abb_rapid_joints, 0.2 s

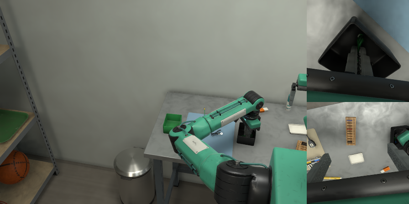R joints 112 17 -92 92 -69 93 -105, 547 2 311, 0 0 -100, 0 100 0, 110. L joints 62 33 -65 88 66 -97 -13, 643 195 19, 0 0 -100, 87 49 0, 4. Torso joints 589. Camera -522 286 1093, 76 24 -61, 26 -96 -6
T_ROB_R: MoveAbsJ [111.9,17.4,-92.2,92.5,-69.1,93.4,-104.7], vmax, fine, tool0;
T_ROB_R: g_MoveTo 110.0;
T_ROB_L: MoveAbsJ [61.8,33.3,-65.2,87.7,65.8,-96.8,-12.8], vmax, fine, tool0;
T_ROB_L: g_MoveTo 3.6;
Set_torso [588.8];

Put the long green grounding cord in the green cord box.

T_ROB_L: MoveAbsJ [62.8,33.4,-64.5,88.5,66.6,-98.4,-12.3], vmax, fine, tool0;
T_ROB_L: g_MoveTo 0.0;
